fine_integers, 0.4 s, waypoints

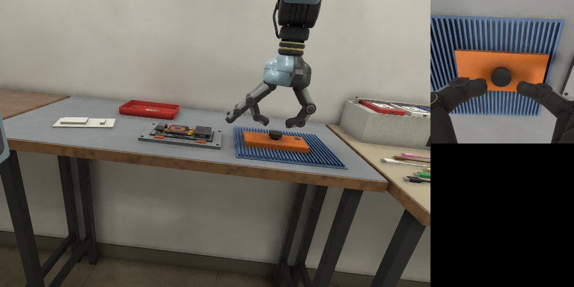R 468 -585 64, -1 0 -100, 25 97 0, 42, tips 0 -34 158, 30 125 157, 0 31 160, -30 122 159. Camera -128 -285 254, 90 -21 -37, -19 -98 10
46828,-58532,6436,-3955,-31117,63,4198,0,-3383,15785,3034,12480,15657,0,3145,16030,-3034,12234,15915

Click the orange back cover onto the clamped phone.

46785,-58515,2939,-3947,-31118,61,4200,0,-3427,15864,3034,12486,15649,0,3156,16021,-3034,12576,15579
